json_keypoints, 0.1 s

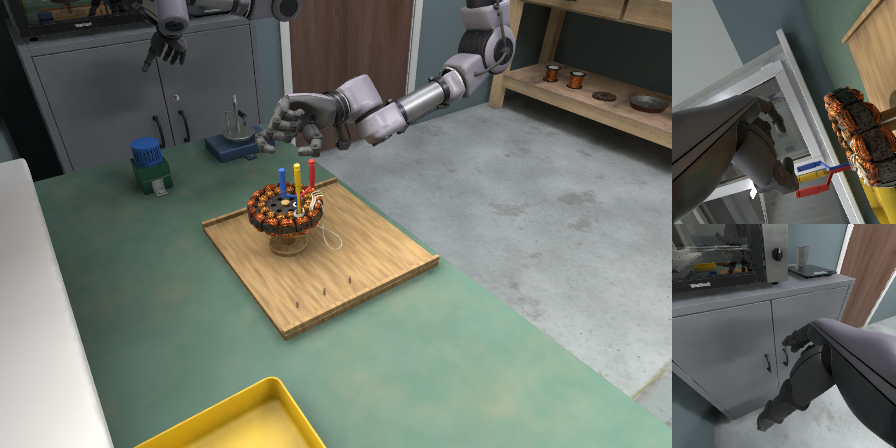R 499 -438 142, 44 -37 -82, -64 -77 0, 96, tips 15 -12 123, 26 105 124, 5 106 125, -16 106 122, -40 102 103. L 500 333 189, 63 76 -14, -77 61 -18, 21, tips 15 -22 108, 23 -73 110, 5 -44 74, -11 -40 66, -27 -38 59. Base. Camera 825 972 556, -45 -68 -58, -83 55 0
{"right": {"points": [445.8, -394.3, 240.3, 536.0, -393.9, 142.3, 461.7, -483.0, 142.2], "thumb": [15.0, -12.1, 123.1], "index": [25.9, 105.5, 124.4], "middle": [5.0, 106.4, 125.3], "ring": [-16.1, 106.2, 121.7], "little": [-39.7, 102.0, 103.2]}, "left": {"points": [423.6, 241.9, 205.9, 483.7, 345.8, 185.6, 515.7, 320.4, 192.9], "thumb": [15.4, -21.8, 107.9], "index": [23.3, -72.9, 109.6], "middle": [5.0, -43.6, 74.2], "ring": [-11.3, -40.0, 66.1], "little": [-27.1, -37.9, 58.9]}, "base": [0.0, 0.0, 0.000]}

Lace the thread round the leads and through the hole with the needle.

{"right": {"points": [445.7, -394.2, 240.4, 536.0, -393.8, 142.3, 461.7, -482.9, 142.2], "index": [25.9, 105.4, 124.4], "middle": [5.0, 106.3, 125.3], "ring": [-16.1, 106.2, 121.8]}, "left": {"points": [421.1, 229.0, 231.4, 478.1, 335.5, 210.9, 516.3, 305.3, 219.7], "thumb": [15.4, -15.8, 107.9], "index": [23.6, -76.8, 109.5], "middle": [5.0, -43.7, 73.7], "ring": [-11.3, -40.0, 66.2], "little": [-27.4, -37.8, 58.2]}, "base": [0.2, 0.0, 0.000]}
